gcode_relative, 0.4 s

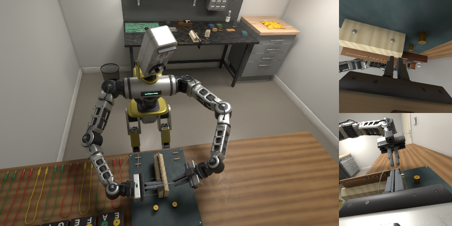R 570 -23 954, 2 100 -8, 100 -2 0, 1. L 571 53 956, -1 -81 -59, 100 -2 0, 11. Base. Camera 915 -106 1808, -67 19 -72, 20 98 7

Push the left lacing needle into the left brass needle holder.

T1 G91 G1 X0.0 Y0.0 Z0.0 A0.0 B0.0 C0.0 S0.0
T2 G91 G1 X-0.3 Y-5.3 Z1.9 A15.2 B-2.9 C-0.2 S10.7
